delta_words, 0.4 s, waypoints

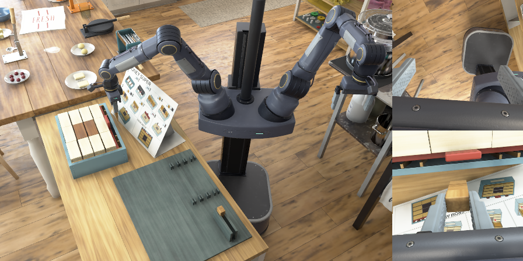R -361 1101 1286, -3 100 7, -43 -8 90, 29. L 583 858 1025, 0 100 0, -100 0 4, 110. Base. Camera 1314, 1 70 72, 100 -2 0

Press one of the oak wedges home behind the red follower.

R left 68 down 2 away 72 tipaway 1 tipleft 1 close 8 L right 0 tipaway 0
